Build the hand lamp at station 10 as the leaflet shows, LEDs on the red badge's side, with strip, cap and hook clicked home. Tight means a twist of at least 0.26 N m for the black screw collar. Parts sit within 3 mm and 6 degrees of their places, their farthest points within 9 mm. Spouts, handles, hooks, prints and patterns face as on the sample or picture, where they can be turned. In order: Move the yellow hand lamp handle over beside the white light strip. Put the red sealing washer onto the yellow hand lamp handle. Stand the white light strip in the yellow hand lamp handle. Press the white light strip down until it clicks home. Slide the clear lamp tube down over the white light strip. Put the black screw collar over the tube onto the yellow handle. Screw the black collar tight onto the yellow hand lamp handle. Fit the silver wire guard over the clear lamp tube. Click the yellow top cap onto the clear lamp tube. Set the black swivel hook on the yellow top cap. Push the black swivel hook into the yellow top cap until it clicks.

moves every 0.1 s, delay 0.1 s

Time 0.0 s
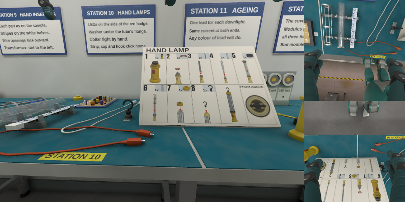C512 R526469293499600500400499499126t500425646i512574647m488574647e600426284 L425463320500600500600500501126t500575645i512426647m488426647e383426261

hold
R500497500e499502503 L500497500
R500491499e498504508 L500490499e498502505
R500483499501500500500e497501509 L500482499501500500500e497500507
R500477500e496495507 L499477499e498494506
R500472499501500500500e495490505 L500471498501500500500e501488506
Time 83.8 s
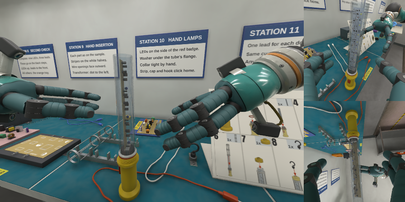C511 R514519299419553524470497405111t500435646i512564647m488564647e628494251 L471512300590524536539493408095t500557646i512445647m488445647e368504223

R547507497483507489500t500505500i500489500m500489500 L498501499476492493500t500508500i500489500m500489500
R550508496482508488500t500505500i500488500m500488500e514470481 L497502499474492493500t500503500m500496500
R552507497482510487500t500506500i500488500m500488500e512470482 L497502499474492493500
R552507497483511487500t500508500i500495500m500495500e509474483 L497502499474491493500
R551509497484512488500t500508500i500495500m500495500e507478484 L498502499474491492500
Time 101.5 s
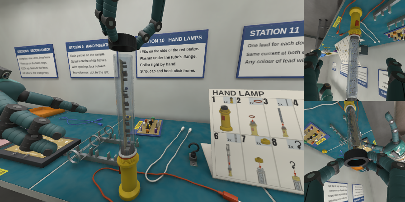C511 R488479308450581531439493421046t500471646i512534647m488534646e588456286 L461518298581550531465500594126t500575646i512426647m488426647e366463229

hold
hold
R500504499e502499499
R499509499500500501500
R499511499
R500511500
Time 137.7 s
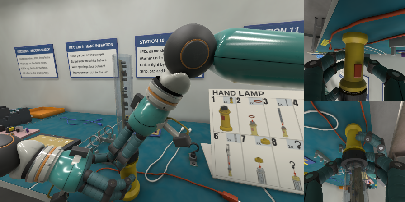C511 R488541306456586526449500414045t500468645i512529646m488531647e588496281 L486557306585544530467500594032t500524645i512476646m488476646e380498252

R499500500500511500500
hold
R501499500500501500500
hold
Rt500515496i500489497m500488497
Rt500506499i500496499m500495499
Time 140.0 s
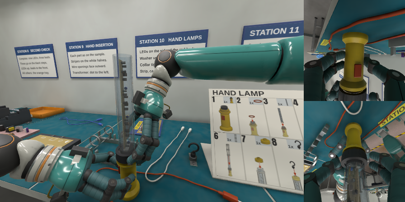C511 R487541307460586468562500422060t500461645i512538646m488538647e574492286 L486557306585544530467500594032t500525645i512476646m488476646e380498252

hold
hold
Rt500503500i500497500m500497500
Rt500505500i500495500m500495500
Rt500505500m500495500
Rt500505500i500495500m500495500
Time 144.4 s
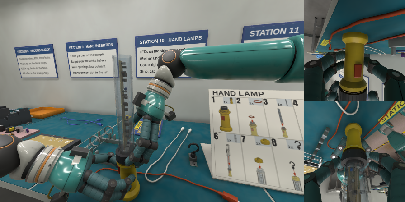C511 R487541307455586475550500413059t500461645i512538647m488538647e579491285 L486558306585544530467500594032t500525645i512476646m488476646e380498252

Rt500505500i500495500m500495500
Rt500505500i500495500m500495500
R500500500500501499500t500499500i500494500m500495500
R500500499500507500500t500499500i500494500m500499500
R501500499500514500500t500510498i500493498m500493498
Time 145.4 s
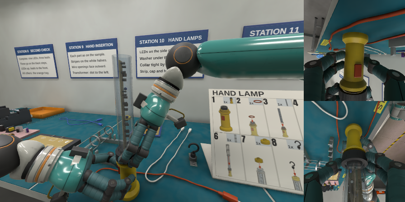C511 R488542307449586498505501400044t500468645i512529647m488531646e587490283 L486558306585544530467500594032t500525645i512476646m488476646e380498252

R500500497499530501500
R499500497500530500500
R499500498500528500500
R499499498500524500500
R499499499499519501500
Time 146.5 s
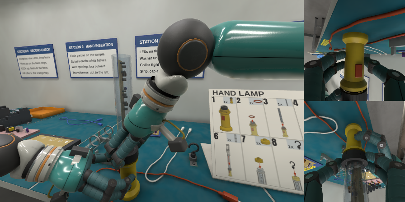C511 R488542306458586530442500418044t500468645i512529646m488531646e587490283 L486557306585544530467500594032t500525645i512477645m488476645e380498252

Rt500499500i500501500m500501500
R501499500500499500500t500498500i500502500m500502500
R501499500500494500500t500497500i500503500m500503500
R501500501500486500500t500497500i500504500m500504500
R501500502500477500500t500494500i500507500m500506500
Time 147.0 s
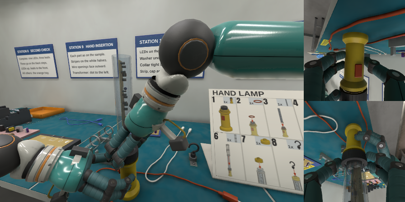C511 R488541306457586528446500416050t500465646i512531646m488533647e588490283 L486558306585544530467500594032t500525645i512477646m488476646e380498252

R501501503500469500500t500496500m500504500
R501501503500465500500t500498500
R500500504500462500500m500501500
R499499504500462500500
R499500503500464500500
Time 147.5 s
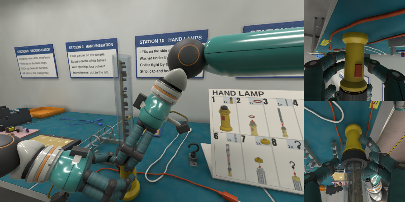C511 R488542307449586500500500400060t500461646i512538646m488538647e589487283 L486558306585544530467500594032t500525645i512477646m488476646e380498252

R499500501500469501500
R499500501500477501500
R499500501501486500500
hold
hold
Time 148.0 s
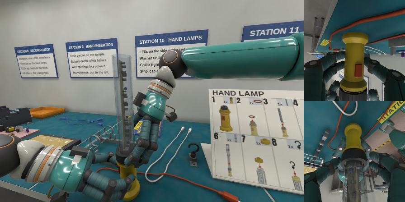C511 R487541307455586476547500412060t500461646i512538646m488538647e580490286 L486558306585544530467500594032t500525645i512477646m488476646e380498252

hold
hold
Rt500505500i500495500m500495500
hold
Rt500505500i500495500m500495500
Rt500505500i500495500m500495500
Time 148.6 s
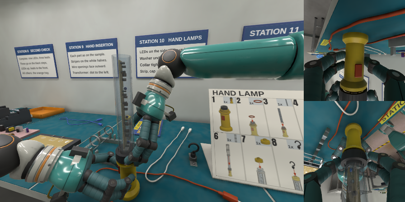C511 R487541307455586476548500412052t500465646i512534647m488534647e580490286 L486558306585544530467500594032t500525645i512477646m488476646e380498252

Rt500505500i500495500m500495500
Rt500499500i500495500m500495500
Rt500499500i500499500m500500499
Rt500512497i500493498m500493498
Rt500523494i500487497m500486497
Rt500529490i500481495m500480495
Rt500527491i500481495m500480495
Rt500527491i500480495m500479495
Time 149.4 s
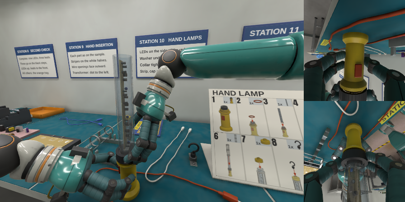C511 R487542307455586476548500412044t500469645i512530646m488531646e580490286 L486558306585544530467500594032t500525645i512476646m488476646e380498252

hold
R500500500
R500500500500501500500
R500500500500505500500
R501500499500510500500
R501500499500514500500
R501500498500517500500 Lt500467484m500526489
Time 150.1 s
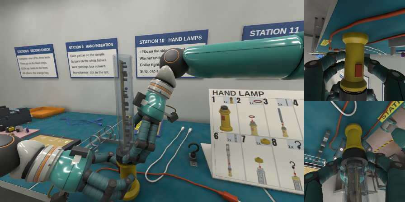C511 R488542307453586480539500408044t500468645i512529646m488530647e581489285 L486558306585544530467500594032t500525645i512477646m488476646e380498252

R501500498500516500500
R501500499500512500500
R500500499500507501500
R500500500
hold
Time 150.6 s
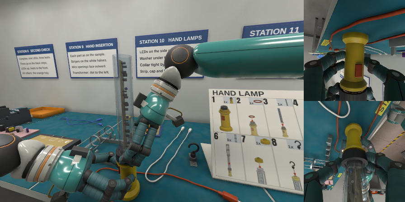C511 R488542307450586490519500402044t500468645i512529646m488530647e586489284 L486558306585544529468500595032t500525645i512477646m488476645e380498252

hold
R500500499500506500500e503495500
R500500499500512500500
R500500499500514500500
R500500499500513500500
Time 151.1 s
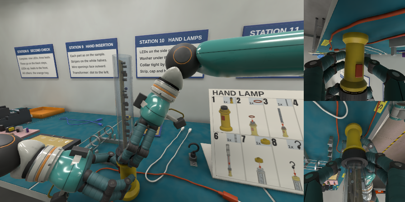C511 R488542307449586495510500400044t500468645i512529646m488530646e587488284 L486558306585544529468500595032t500525645i512477645m488477645e380498252

R500500499500509500500 Li500523492m500526490
hold
hold
R501500500500500500500t500521494i500486497m500485496 Lt500473489i500517496m500519494
R501500500500497500500t500507498i500495499m500495499 Lt500490497i500506499m500507498
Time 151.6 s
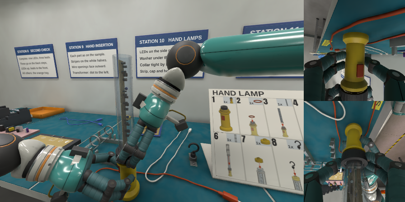C511 R488542307449586499502500400044t500468645i512529646m488530646e588487283 L486558305585544528469499595032t500526646i512478645m488477645e380498252

R500500501499496500500t500499500i500501500m500501500 Lt500501500i500499500m500499500
R500500501499496500500t500498500i500502500m500502500 Lt500502500i500498500m500498500
R500500500500495500500t500498500i500504500m500504500 Lt500503500i500497500m500498500
R501499500500495500500t500497500i500504500m500504500 Lt500504500i500497500m500497500
R505497501500497500500t500488500i500513500m500512500 Lt500512500i500486501m500487501
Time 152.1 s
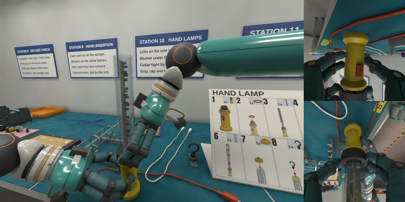C511 R488542307450586494512500401051t500464645i512532646m488533647e587488284 L486557306585544530467500594038t500529646i512474645m488474645e380498252

R510493502t500485500i500514501m500513500 L499500499t500519499i500479501m500478501
R517488502500502500500t500490500m500511500 L493499497t500524499i500473501m500473501
R522484501500504500500t500497500i500506500 L486498494t500523499i500472500m500473500
R525482499500506500500 L479496492t500528500i500472500m500473500
R524482498500507500500e524485490 L474494490t500521500i500483500m500483500
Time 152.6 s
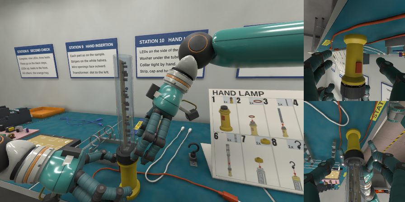C511 R496536308449586495510500400077t500451646i512546647m488546647e593485282 L481557304585544530466500594098t500558646i512442647m488442647e378497249

R518487498500506500500 L472487490i500488500m500488500
R511492499500504500500 L472479490t500505499i500495500
R505496500 L475472491t500501500m500498500
L480469493
L485475495
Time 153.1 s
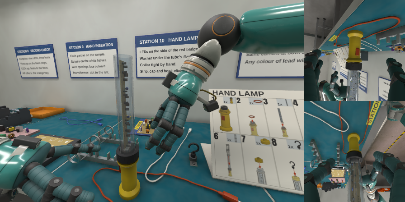C511 R503530307449586499502500400077t500452646i512546646m488546647e602480278 L467546299585544530466500594126t500575645i512426647m488426647e368490236

R500500500 L491484497
L495492499
hold
hold
L501500500
R500499500t500496500i500504500m500504500 L500500501501501500500t500496500i500505500m500504500
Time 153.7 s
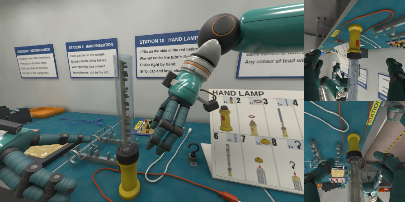C511 R503530307449586499502500400077t500452646i512546646m488546647e602480278 L463540298585544530467500594126t500575646i512426647m488426647e366483231

R498494500501502502500t500488500i500513500m500513500 L499499505503502503500t500488500i500512500m500512500
R496487499501505505500t500481500i500520500m500520500 L498499510505504506500
R494477499502508508500t500477500i500522500m500522500 L496498518508508510500t500490499i500510499m500510499
R491469498503510511500i500516500m500516500 L495497524511511514500t500493499i500510499m500510499
R488462498503513514500t500491499 L493496528514512517500t500494500i500511500m500511500
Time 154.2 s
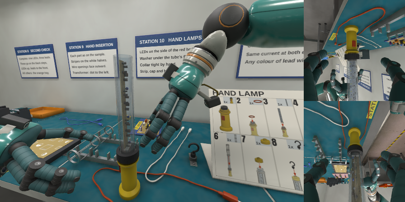C511 R501525307443582504495502400115t500433646i512565647m488565647e604479277 L462540302583549528474490596107t500563646i512438647m488439647e367481235

R486459498503515516500m500503500 L493497529515513518500t500494500i500512500m500511500
R486456497504515517500e509489494 L493497530515513518500t500494500i500512500m500512500
R486457497504514516500 L493496530515513518500t500493500i500512500m500511500
R487462498503513514500 L494496529515513518500t500492500i500505500m500505500
R489467498502511513500 L494496530515514518500t500491500i500504500m500505500
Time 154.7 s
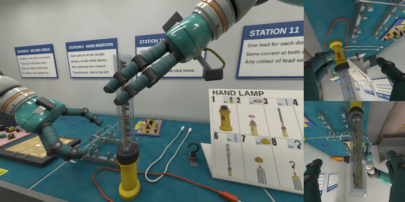C511 R494501306427563527468503405126t500424645i512574647m488574647e609474274 L458538318570567525506460592081t500553646i512456647m488455647e373476247

R492476499502508510500 L493497530513515518500t500491500
R495485500501506506500 L493497530513516518500t500499500i500503500e518492523
R498493500 L494496531512517518500t500489500i500513499m500512499e519493523
L494496530510517518500t500497500i500501500m500501500e521496523
R500501500 L494498530509518518500t500488498i500507499m500507499e523498523
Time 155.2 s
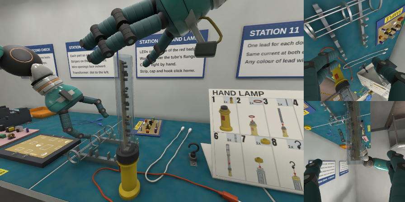C511 R490489306423550539455500411126t500424645i512574647m488574647e608474274 L454536334552581526547448571065t500544646i512462647m488462647e382473259

L494496530508519517500t500501499i500495500m500495500
L494498529506519517500t500502500
L494497529506519518500t500505501
L494496530506520518500
L494497530505520517500
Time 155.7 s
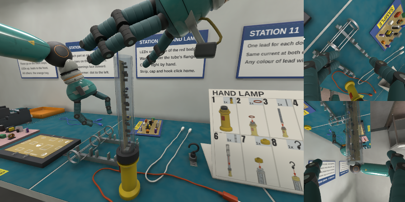C511 R490490306423550539455500411126t500424645i512574647m488574647e608474274 L450535351532592523583462541061t500540645i512462646m488461646e396472272

L494500529505520517500
L494502529506520518500
L495508526505517516500
L496515520504514512500
L498517511503508507500
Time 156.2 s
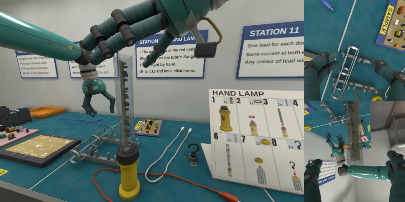C511 R490490306423550539455500411126t500424645i512574647m488574647e608474274 L447536366510597523599489504063t500541646i512461646m488461646e415472282

L499515504
L499509501
hold
hold
hold
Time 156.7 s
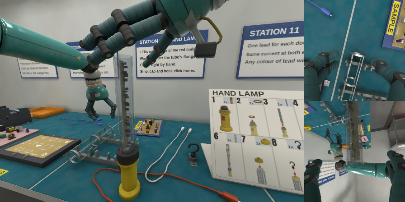C511 R490490306423550539455500411126t500424645i512574647m488574647e608474274 L446542369505597525600495497063t500541646i512461646m488461646e420476284

L502506499
L505513498500501500500
L508521497
L509526497500502500500
L506528498
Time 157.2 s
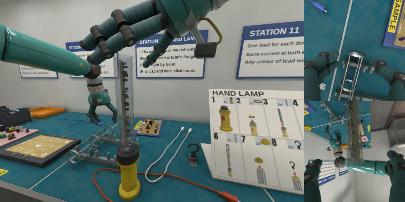C511 R490490306423550539455500411126t500424645i512574647m488574647e608474274 L448549369506597525600495496063t500541646i512461646m488461646e421479284

L502526499
L499518500
L500512500
L500506500
hold
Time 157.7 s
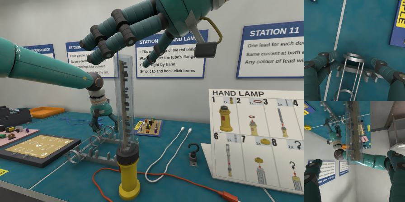C511 R490490306423550539455500411126t500424645i512574647m488574647e608474274 L449560368506597525600495494063t500541646i512461646m488461646e423485284

hold
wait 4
Lt500488500i500508500
hold
Li500508500
Li500506500
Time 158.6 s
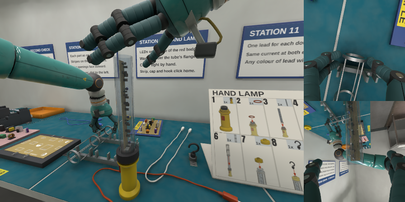C511 R490490306423550539455500411126t500424645i512574647m488574647e608474274 L449560368506597525600495495051t500532646i512467646m488461646e423486284

Lt500497499i500507500
Lt500496499
Lt500494499i500507500
Lt500492499i500508500
Lt500491498i500509499
Lt500491498i500511498
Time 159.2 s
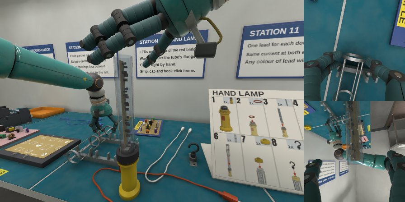C511 R490490306423550539455500411126t500424645i512574647m488574647e608474274 L449560368506597525600495495048t500530646i512469648m488461646e423486284

hold
hold
L500493500
L500485499
L500478498
L500475496
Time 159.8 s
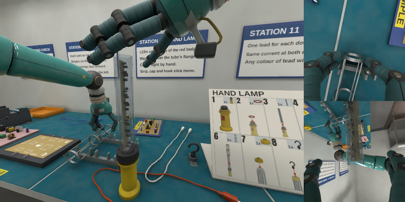C511 R490490306423550538455500411126t500424645i512574647m488574647e608474274 L449557368506597525600496495047t500529646i512469648m488461646e422484284

L498469492
L497465487
L496463481
L495464476
L493467472
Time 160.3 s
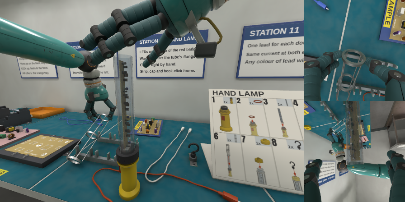C511 R490490306423550538455500411126t500424645i512574647m488574647e608474274 L448540362506596526600496495047t500529646i512469648m488461646e411472281

L493471468
L492476465e471478480
L491480463e472480478
L491485463e474485477
L491489464
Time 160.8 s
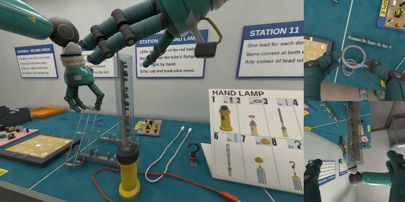C511 R490490306423550538455499411126t500424645i512574647m488574647e608474274 L444525344506596526600496495047t500529645i512469648m488461646e395460270

L493494469
L494497474
L495498477
L495499478
L495501481
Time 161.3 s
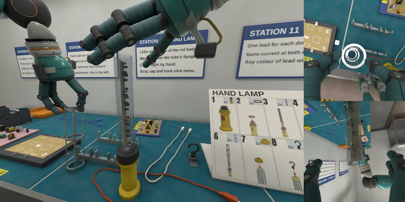C511 R490490306423550538455500411126t500424645i512574647m488574647e608474274 L440521329506596526600495495047t500528645i512469648m488461646e384456259

L496501485
L498501491
hold
L500500500
hold
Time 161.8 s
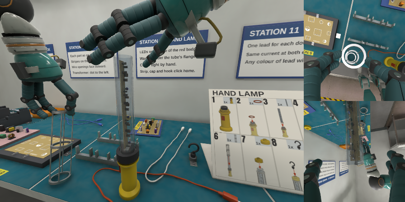C511 R490490306423550538455500411126t500424645i512574647m488574647e608474274 L438522321506597525600495495047t500528645i512469648m488461646e381455255

L500499500
L500496500
L500493500501500500500
L500495500505500499500
L500499499507500499500
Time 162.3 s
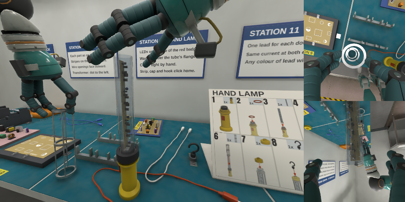C511 R490490306423550539455500411126t500424645i512574647m488574647e608474274 L438520321506596526600495494047t500528645i512469648m488461646e381455254

L499501499508500499500
L500501499508500499500
L500501499508500499500
L500501499508500499500
L500503499506500499500
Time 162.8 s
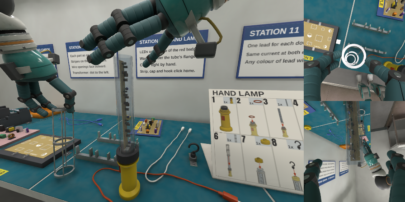C511 R490490306423550538455500411126t500424645i512574647m488574647e608474274 L438520321508592540600494494047t500528645i512469648m488461646e377455250

L500505499504500499500
L500506500
L500505500
hold
hold
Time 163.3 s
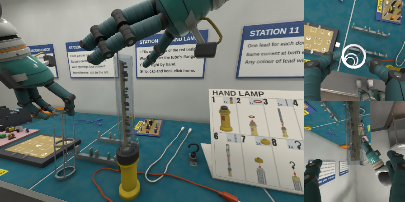C511 R490490306423550539455500411126t500424645i512574647m488574647e608474274 L438522321509589546600494493047t500528645i512469648m488461646e376457248

hold
L500497500
L500494500501500500500
L499495501504500500500
L499498500506500499500
L500500499507500498500e496497492
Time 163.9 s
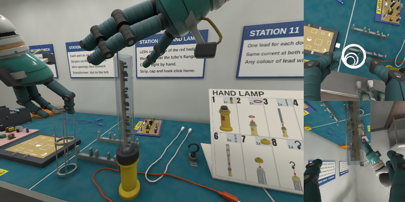C511 R490490306423550538455500411126t500424645i512574647m488574647e608474274 L438521321509587548600494493047t500528645i512469648m488461646e375456247

L500501499507500498500
L500503500505500498500
L500505500
L500504500501500500500
L501504500
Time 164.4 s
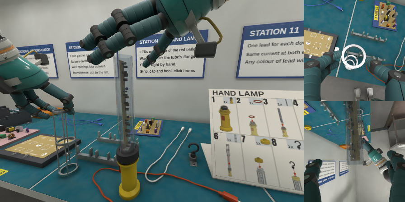C511 R490490306423550538455500411126t500424645i512574647m488574647e608474274 L438522321511582556599491493047t500528645i512469648m488461646e373456244

hold
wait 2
L499501500t500501500i500502499
Lt500501500i500501500
Lt500501500i500499500m500498500
Lt500502500i500497500m500497500
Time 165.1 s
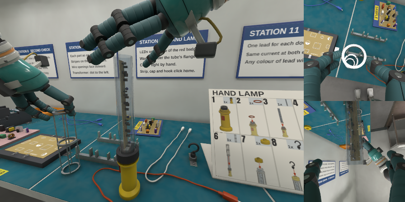C511 R490490306423550539455500411126t500424645i512574647m488574647e608474274 L438523321511582556599492493049t500530646i512468647m488461646e373457244

Lt500503500i500496500m500495500
Lt500510500i500491500m500493500
Li500494499m500496500
Lm500501500
Lm500504500
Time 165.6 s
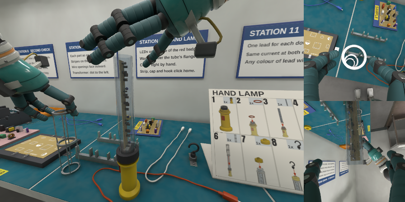C511 R490490306423550538455500411126t500424645i512574647m488574647e608474274 L438523321511582556599492493064t500539646i512460647m488454646e373457244

Lm500506500
hold
Li500501500
L500499500
hold
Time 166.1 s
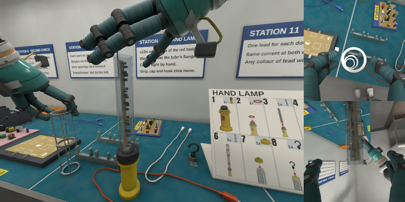C511 R490490306423550539455500411126t500424645i512574647m488574647e608474274 L438523321511582556599492493063t500540646i512460647m488460646e373457244

L500499500498500501500
L500499501495501502500
L500499501491503503500
L499499502488504504500
L500499502486505504500
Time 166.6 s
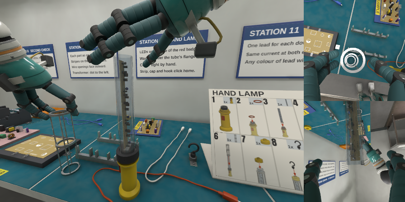C511 R490490306423550539455500411126t500424645i512574647m488574647e608474274 L438522321510587548599494490063t500540646i512461647m488460646e375456246

L500498502485505504500
L500498502485505505500
L500498502485504505500
L500499502487504505500
L500499501490503503500
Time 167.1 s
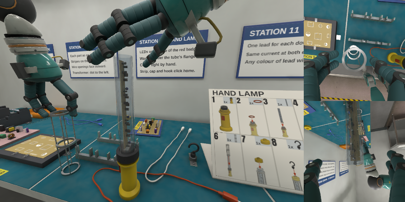C511 R490490306423550539455500411126t500424645i512574647m488574647e608474274 L438522321505598521598499483063t500540646i512461647m488460646e381455255

L500499500494502502500
L500500500
hold
hold
hold
L500500501t500495500i500505500m500505500
